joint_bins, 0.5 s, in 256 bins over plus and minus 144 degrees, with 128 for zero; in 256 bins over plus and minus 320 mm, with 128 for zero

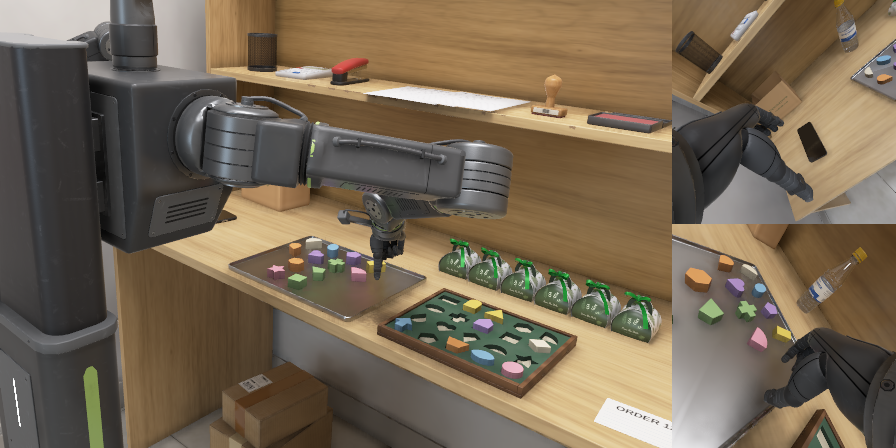R joints 83 52 -108 115 45 -42 51, 490 -138 57, -1 0 -100, 85 52 0, 29, tips 12 11 105, 12 67 106, 5 37 62, -8 34 55, -18 33 50. L joints -56 71 82 131 83 -81 23, 361 414 281, 0 0 -100, -100 0 0, 81, tips 13 10 103, 18 -89 104, 3 -90 105, -11 -90 102, -24 -88 86. Torso joints 667. Base. Camera -454 -818 552, 72 61 -33, 66 -75 5

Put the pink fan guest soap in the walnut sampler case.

125 120 130 123 126 125 132 92 128 128 128 128 128 128 128 128 128 128 128 128 128 128 128 128 128 128 128 128 128 128 255 128 128 128 128 128 128 128 128 128 128 128 128 128 128 128 128 128 128 128
